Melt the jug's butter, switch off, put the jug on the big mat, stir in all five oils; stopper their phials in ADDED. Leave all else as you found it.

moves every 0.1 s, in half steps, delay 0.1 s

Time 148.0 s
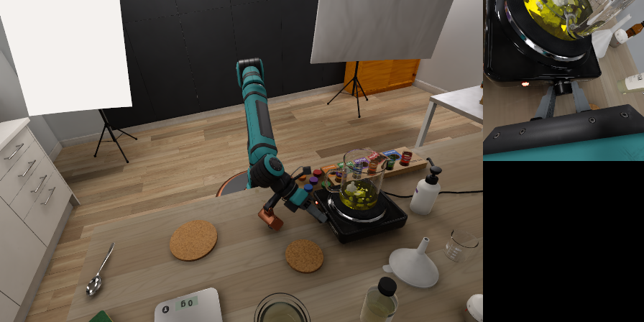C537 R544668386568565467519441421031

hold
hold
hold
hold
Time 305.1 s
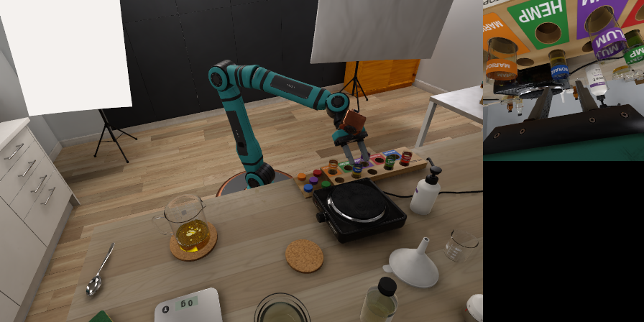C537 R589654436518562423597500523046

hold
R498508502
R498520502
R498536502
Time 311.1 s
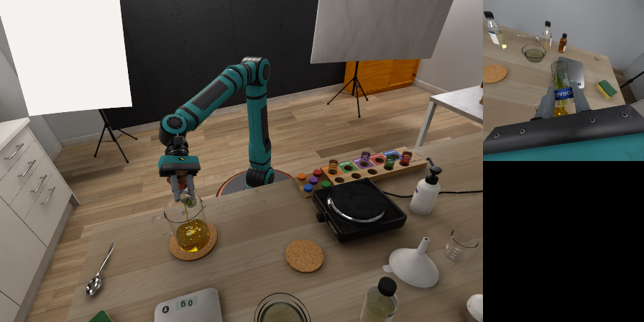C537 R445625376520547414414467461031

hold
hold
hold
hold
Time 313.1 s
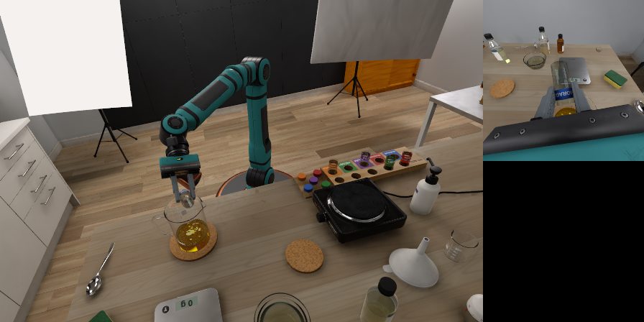C537 R445625376520547414408479466031

R502496502481458578500
R502496504474442606500
R500498504473440614500
R500498504471438615500
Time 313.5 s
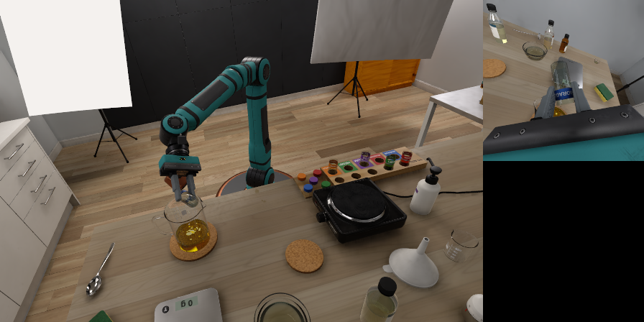C537 R445625376521547414438439451031

R502498502471438615500
R502496502471438615500
R506496505474440610500
R521498512481454582500
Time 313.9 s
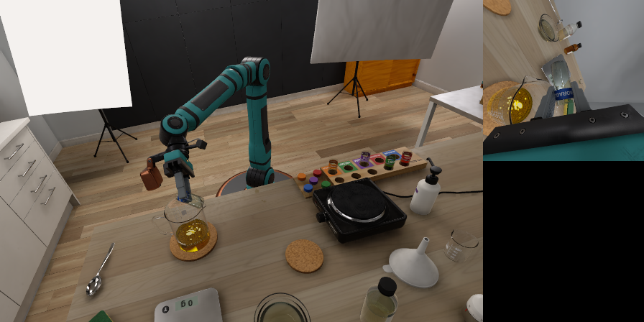C537 R445625376520547414512412455031

R544500521488470553500
R577504535494480536500
R603506548496478534500
R621508556496476538500
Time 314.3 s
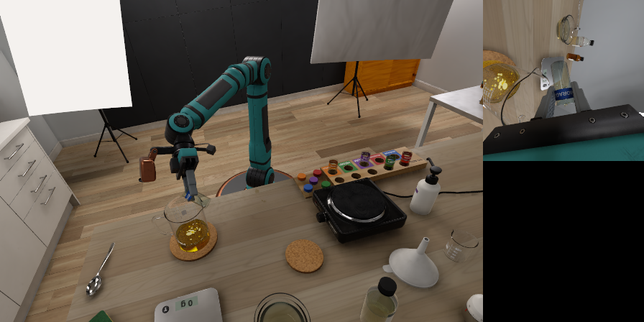C537 R454626380521548415550420467031

R626508558496474540500
R626508558498474540500
R626508560498472540500
R626508558498474538500
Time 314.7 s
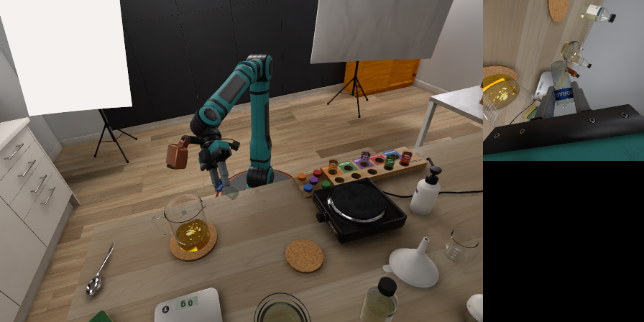C537 R475628389521551417572434478031

R626508560496474538500
R626508558496474536500
R626508558496476536500
R626510558498476532500
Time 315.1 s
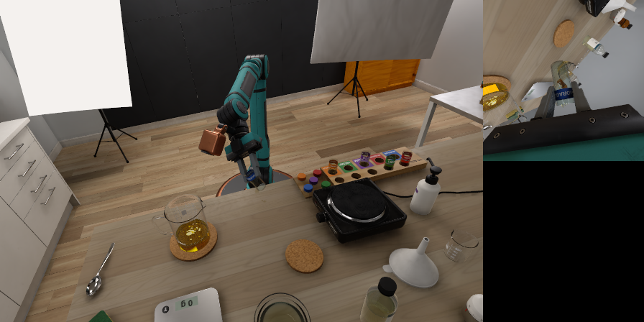C537 R495629398521554419586451490031

R626508558499478530500
R624508558499480528500
R624508558497482526500
R621508556497484524500
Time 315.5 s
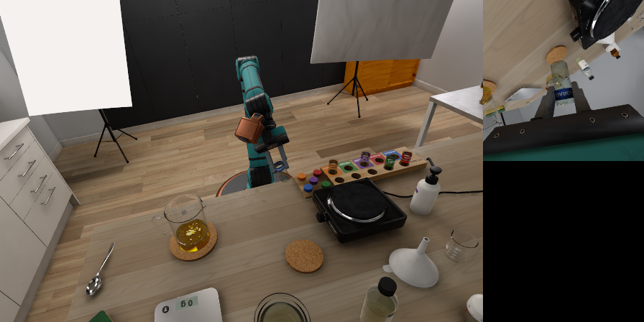C537 R517631408521557421595469502031

R619508554498484522500
R617508551500486518500
R617508551500486516500
R617508551500488516500
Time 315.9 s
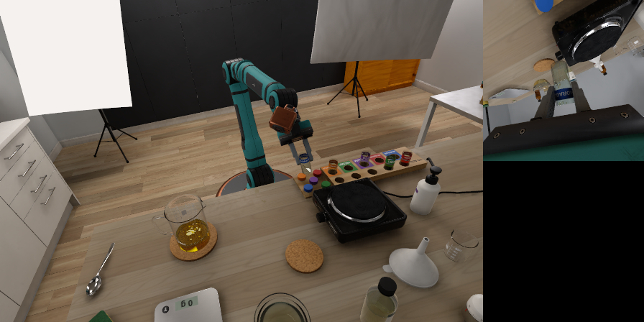C537 R540633418519559422598484512031

R619508554500490514500
R623508554501490512500
R627508554501492510500
R628510557499492510500
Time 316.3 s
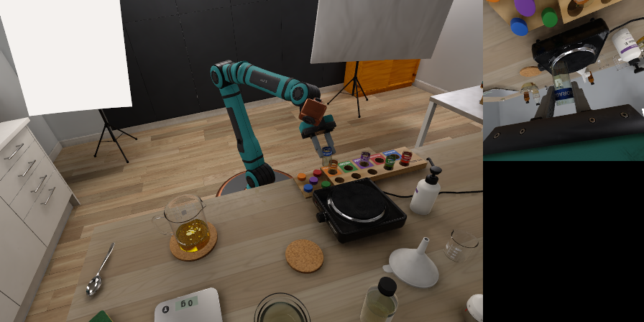C537 R561635427519561423598493518031

R628510557499494508500
R628510557499496506500
R628510557502496504500
R630510557
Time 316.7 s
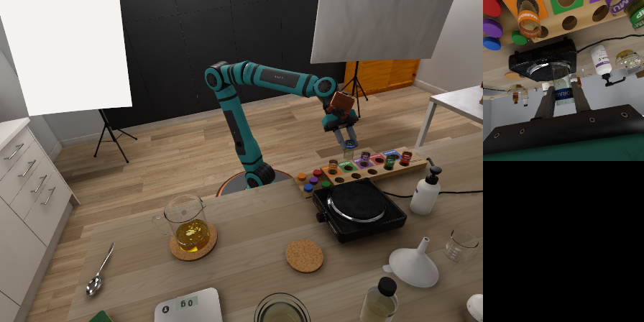C537 R583637437518561423598499522031

R630508557
R628510557
R628508557
R628510557
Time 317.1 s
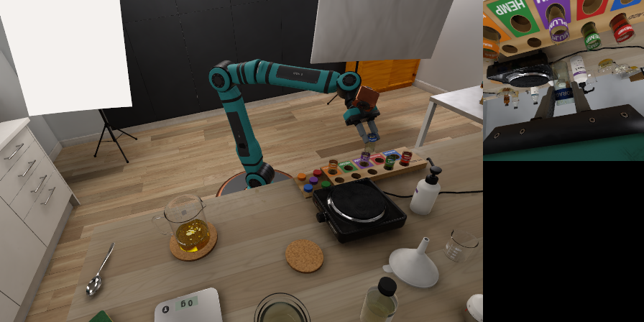C537 R606638447518561423597500523031

R628514557
R619532552
R602560546
R575576535
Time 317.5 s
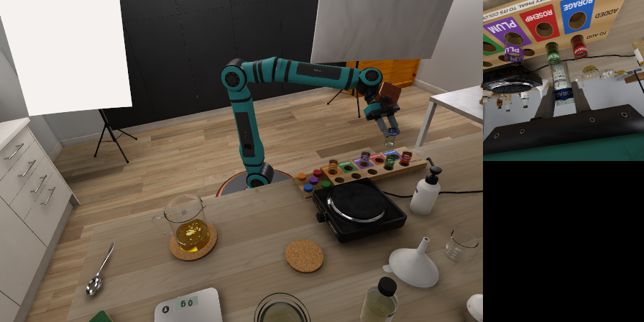C537 R625641455518561423597500523031

R544578521
R517558510
R504532504
hold
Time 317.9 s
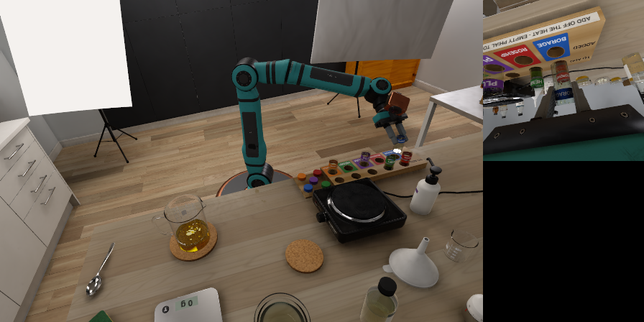C537 R636655460518561423597499523031

hold
hold
hold
hold
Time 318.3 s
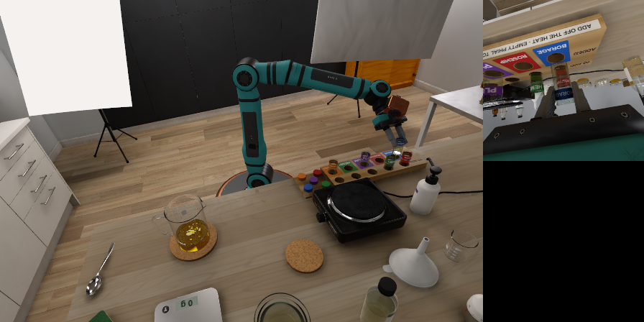C537 R636656460518562423597499523031

hold
hold
hold
hold
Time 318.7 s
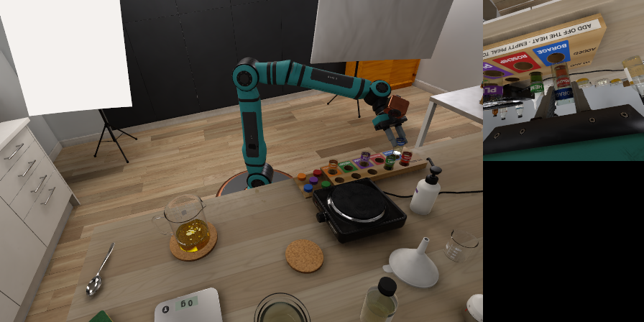C537 R636656460518562423597499523031

hold
R494496499
hold
hold
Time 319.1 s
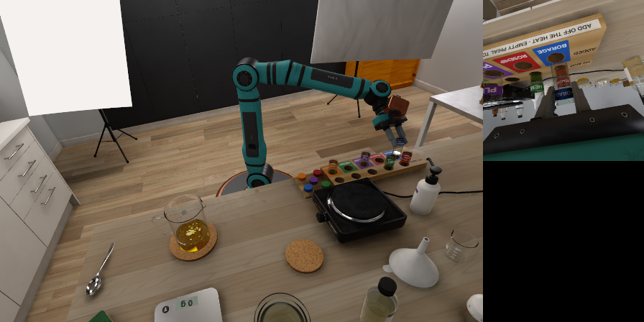C537 R636656459518562423597499523031

hold
hold
hold
hold
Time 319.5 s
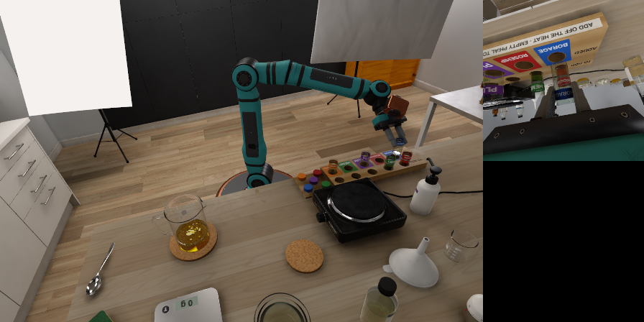C537 R636656459518562423597499523031

hold
hold
hold
hold
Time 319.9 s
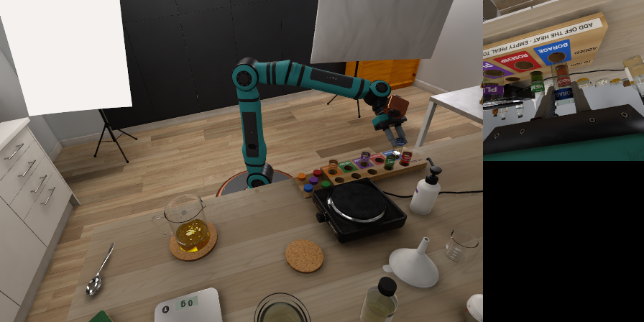C537 R636656459518562423597499523031

R496508504
R493520505
R493528505
R495532506500500502500
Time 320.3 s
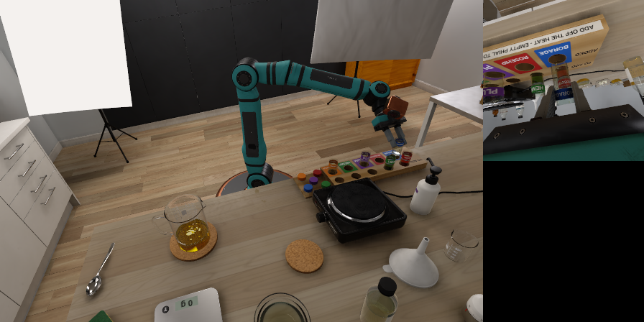C537 R635658460518561423597499523031

R498530504
R498526502
R498516500
hold
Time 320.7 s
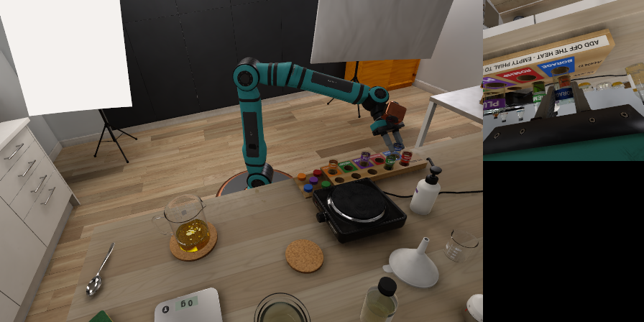C537 R635664460518562423597500523031

R498500502
hold
hold
R498498502500500500515
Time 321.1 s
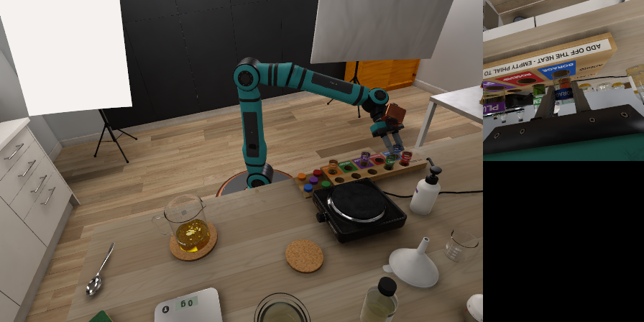C537 R635664460518561423597500523031

hold
hold
hold
R498490502
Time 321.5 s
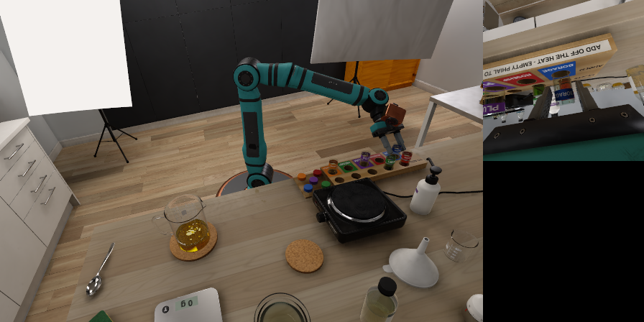C537 R635664460518561423597500523046

R498478502
R498458498
R499434492
R503436474
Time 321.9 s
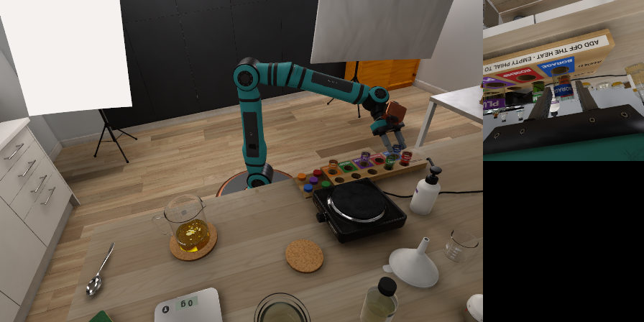C537 R635660460518562423597500523046

R510458447
R516486433
R513500439
R508498463
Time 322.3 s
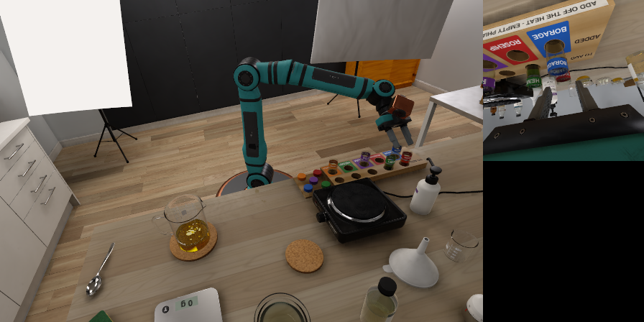C537 R637654451518562423597500523046

R500498484
R498496496
hold
hold
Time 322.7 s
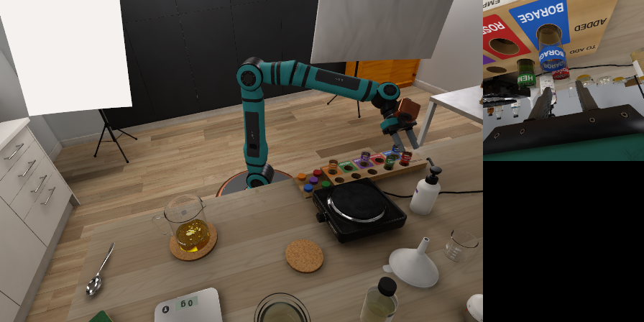C537 R638654447518562423597500523046

hold
hold
hold
hold
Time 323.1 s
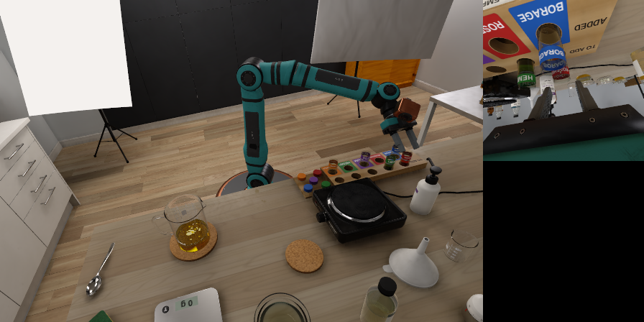C537 R638654447518562423597500523046

hold
hold
hold
hold
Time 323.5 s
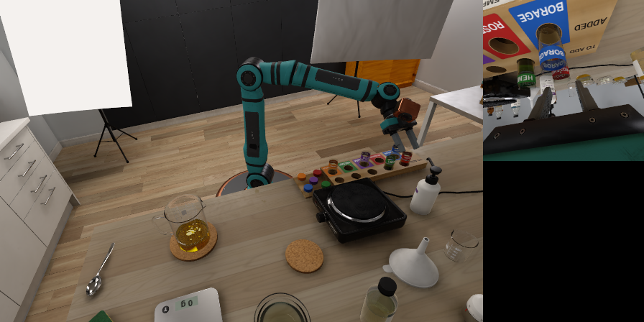C537 R638654447518562423597500523046

hold
hold
hold
hold
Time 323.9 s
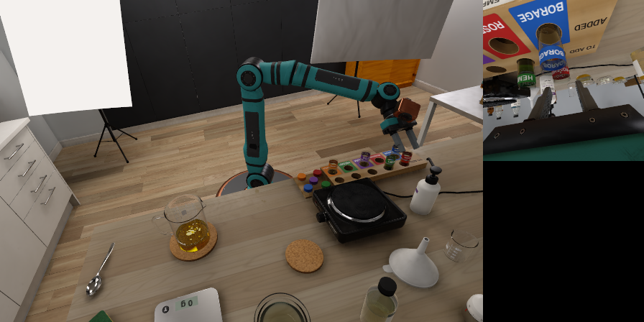C537 R638654447518562423597500523046

R498508502
R498518500
R498534500
R498542500
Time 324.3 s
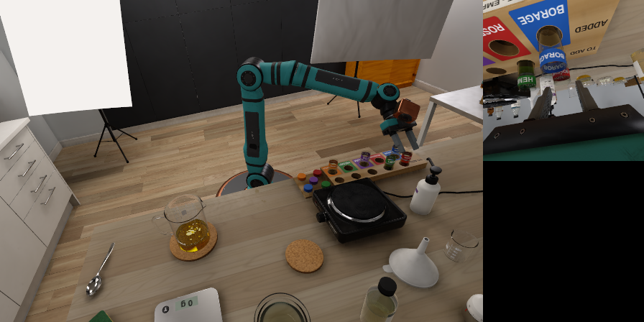C537 R638656447518562423597500523046

R498542502
R498534502
R498518502
R498506502
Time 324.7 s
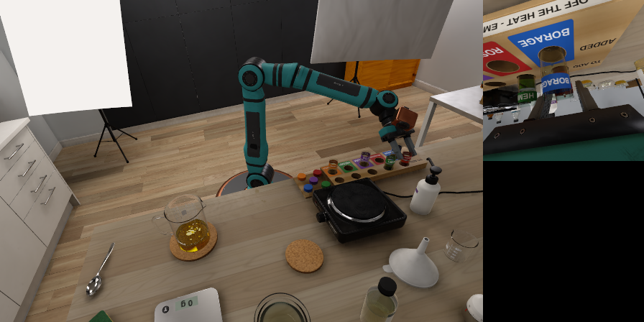C537 R638663447518561423597500523046

hold
R498498502500500500460
R498498502500500500460
R498498502500500498464
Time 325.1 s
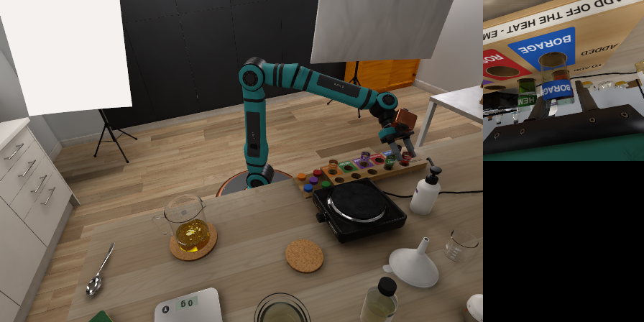C537 R638664447518561423597500523032

hold
hold
hold
R498478500
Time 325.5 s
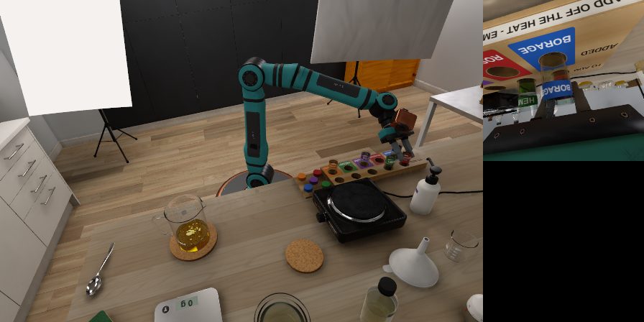C537 R638664447518561423597500523031

R496452500
R490414499500500500500
R480388496
R457382487
